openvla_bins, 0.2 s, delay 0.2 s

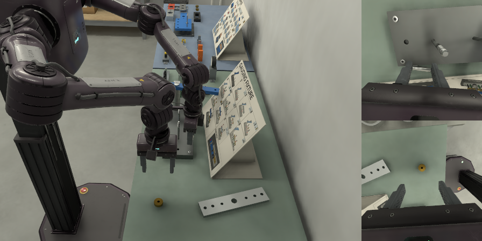R -69 144 940, -3 77 64, -100 -4 0, 72. L 39 67 1227, -3 77 64, 17 -63 76, 41. Base. Camera 1754, 3 -77 -64

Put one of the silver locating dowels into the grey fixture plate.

128 127 129 128 128 128 167 88 133 124 129 139 136 73 128 128 128
